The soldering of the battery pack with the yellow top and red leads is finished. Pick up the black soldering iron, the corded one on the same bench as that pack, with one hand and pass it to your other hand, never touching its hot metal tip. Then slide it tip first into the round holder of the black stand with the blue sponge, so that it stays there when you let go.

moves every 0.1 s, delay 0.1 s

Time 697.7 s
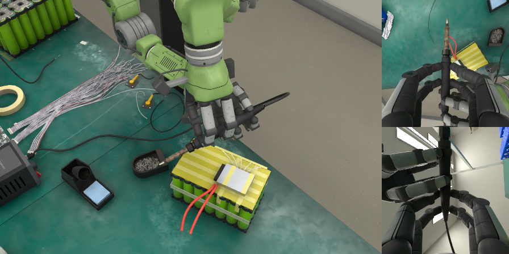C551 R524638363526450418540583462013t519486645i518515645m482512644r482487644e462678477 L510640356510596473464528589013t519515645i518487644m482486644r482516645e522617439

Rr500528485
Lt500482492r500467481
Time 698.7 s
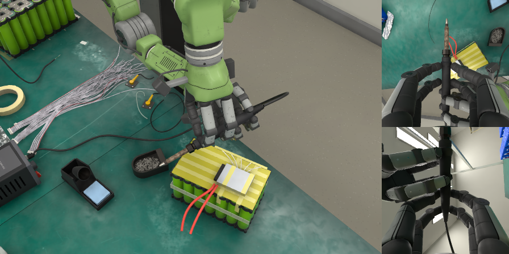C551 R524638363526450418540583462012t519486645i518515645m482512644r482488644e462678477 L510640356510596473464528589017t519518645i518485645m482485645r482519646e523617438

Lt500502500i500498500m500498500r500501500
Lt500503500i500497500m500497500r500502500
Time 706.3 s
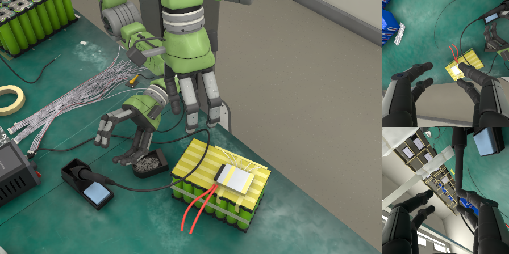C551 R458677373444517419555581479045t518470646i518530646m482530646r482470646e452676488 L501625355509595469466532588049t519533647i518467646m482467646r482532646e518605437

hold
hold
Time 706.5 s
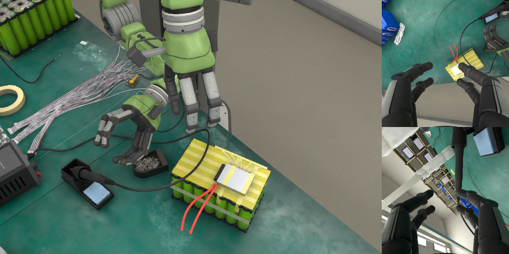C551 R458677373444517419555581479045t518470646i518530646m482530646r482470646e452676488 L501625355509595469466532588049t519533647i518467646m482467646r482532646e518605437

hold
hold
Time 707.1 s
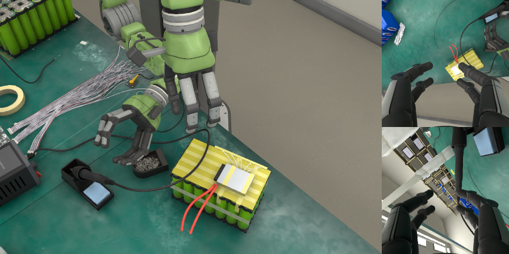C551 R458677373444517419555581479045t518470646i518530646m482530646r482470646e452676488 L501625355509595469466532588049t519533647i518467646m482467646r482532646e518605437

hold
hold
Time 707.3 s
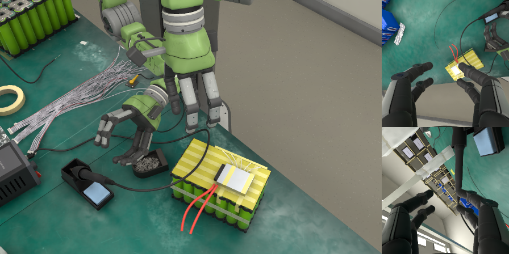C551 R458677373444517419555581479045t518470646i518530646m482530646r482470646e452676488 L501625355509595469466532588049t519533647i518467646m482467646r482532646e518605437

done
